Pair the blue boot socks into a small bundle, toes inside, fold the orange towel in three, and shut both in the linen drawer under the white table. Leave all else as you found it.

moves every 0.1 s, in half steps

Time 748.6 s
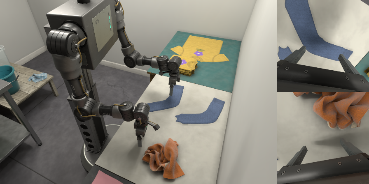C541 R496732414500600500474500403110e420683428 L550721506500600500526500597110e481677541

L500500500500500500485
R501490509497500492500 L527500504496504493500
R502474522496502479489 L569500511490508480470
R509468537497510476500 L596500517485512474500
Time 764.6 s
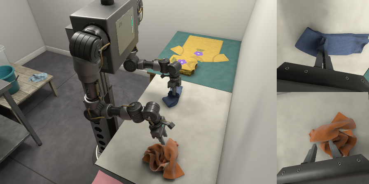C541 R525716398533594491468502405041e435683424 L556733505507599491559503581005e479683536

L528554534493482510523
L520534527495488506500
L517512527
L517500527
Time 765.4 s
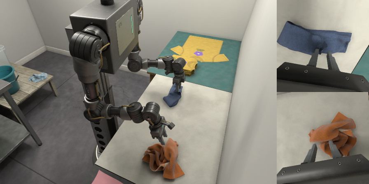C541 R525717398533594491468502405041e435683424 L565731519508600496552499585034e485683536

L521472572506478495518
L520486580500474497500
L518492578500476497500
L514496549502484499500
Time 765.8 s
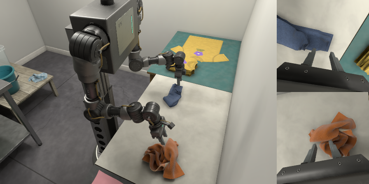C541 R525716398533594491468502405041e435683424 L568728535511599499537497593046e486683537

L507498520502494499500
hold
hold
hold
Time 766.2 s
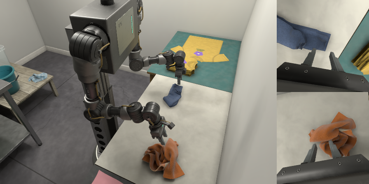C541 R525717398533594491468502405041e435683424 L569728535511599499536497593046e487683538

L490514503496500511500
L479528505490500520500
L480536503488500521500
L484540502492502516500
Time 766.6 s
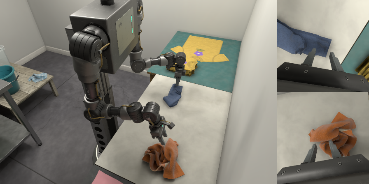C541 R525717398533594491468502405041e435683424 L566733536501600493535506593046e489682532

L490542503
L494542502500500503500
L498532501
L500520500500500500485
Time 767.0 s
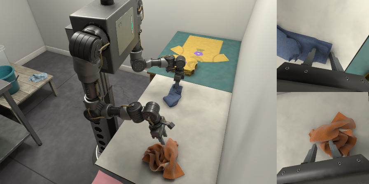C541 R525716398533594491468502405041e435683424 L565741536496600492536509593045e490683534

L498510494
L496508491500500500470
L495510486
L495510486498500501490
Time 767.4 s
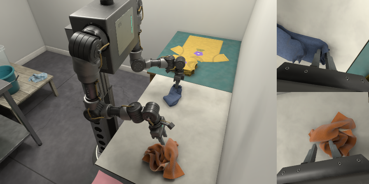C541 R525717398533594491468502405041e435683424 L564741535497600492536508593016e490683534

L494510489500500500492
L493512488500500500492
L494512489500500500491
L495506494500500500495
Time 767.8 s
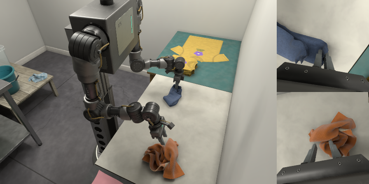C541 R525717398533594491468502405041e435683424 L563741533498600492536508593005e489683534

L495480486502500496500
L494452475504500492500
L494434462508500484500
L492434456509498478500e467500522
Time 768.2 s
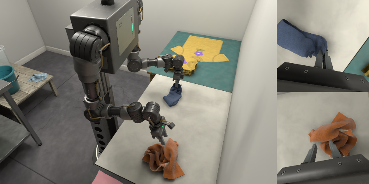C541 R525717398533594491468502405041e435683424 L562731527506600496536502593004e484683535

L492460469506500485490e479500518
L496484488501500494500e491500504
Le499500498
hold
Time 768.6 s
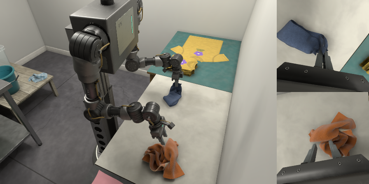C541 R525716398533594491468502405041e435683424 L562728524510599497536499593004e481683537

hold
hold
R541502515499494506500 L483478463496504491500
R584506530497488512497 L467460425492506486500
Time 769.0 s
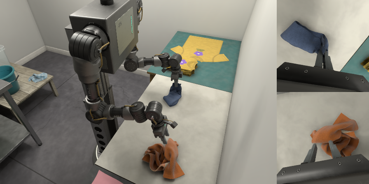C541 R531717401531595491470501405041e437683422 L559725519514599495537499593004e479683537

R605508534498484517500 L456474403492508493500
R605508534498484517500 L455504402497508502500
R606506539498484517496 L455530409503506510500
R603506538498484517497 L457548422509504516500
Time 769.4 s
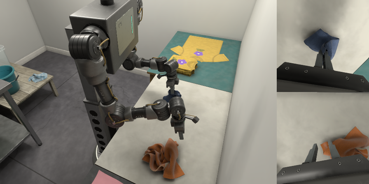C541 R553719407519598492481495402035e463681413 L550727500512599495541500591004e478683541

R601506539499484516500 L460556440518504517500
R603506535499484516500 L465556453525502514524
R602506534499484516500 L476536468519502508500
R601504535498486514500 L485514474
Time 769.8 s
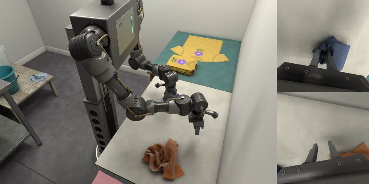C541 R574720415508599493493493400035e489671416 L544736491504600508543491590027e489683543

R592504534498486514500 L487502475
R583504531497488512497 L486498478
R562502524497490510500 L491484482493500498500
R533500511 L501456484480500490500
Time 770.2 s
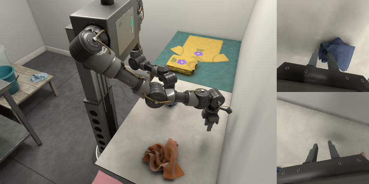C541 R590721421500600491502491400032e512653420 L542733486505600505543494590028e489683541

L510436487470502487500
L515436486469504485500
L518452481479512485500
L523472481494524489500
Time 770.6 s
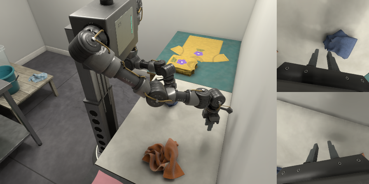C541 R590721421501600491502491400032e513652420 L545722483514598486548505587028e480683539

L526486481508532494500
L526494478512534496500
L527498473512536493503
L526500471512536493500
